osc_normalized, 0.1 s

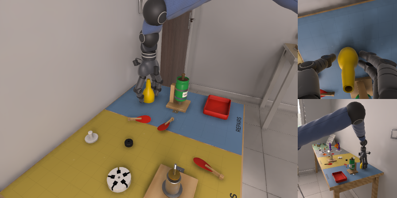R 815 -219 29, 1 0 -100, -29 -96 0, 65, tips 0 -45 176, 15 43 178, -15 43 178. Base. Camera 535 401 436, 34 -77 -54, -91 -41 1

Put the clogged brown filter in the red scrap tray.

[0.002, -0.001, 0.099, 0.000, 0.000, 0.000, 0.16, 0.000, 0.014, 0.000, 0.000, -0.014, 0.000, 0.000, -0.014, 0.000, 0.000, 0.000, 0.000]
